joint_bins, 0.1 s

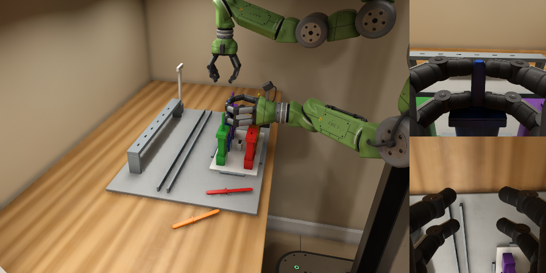R joints 14 -9 71 45 130 135 -64, 508 -304 139, 0 0 -100, -100 1 0, 41, tips 19 -28 147, 18 29 147, -18 28 146, -18 -29 146. L joints -59 -33 28 86 68 68 -9, 449 0 151, 100 -2 -3, -2 -100 0, 6, tips 18 12 129, 18 -11 129, -18 -11 129, -18 12 129. Torso joints 829. Base. Camera 297 865 549, 21 -85 -49, -97 -24 0

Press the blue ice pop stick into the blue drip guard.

128 128 128 128 128 128 128 82 128 128 128 128 128 128 128 128 128 128 128 128 128 130 126 125 126 128 131 0 128 128 128 128 128 128 128 128 128 128 128 128 128 128 128 128
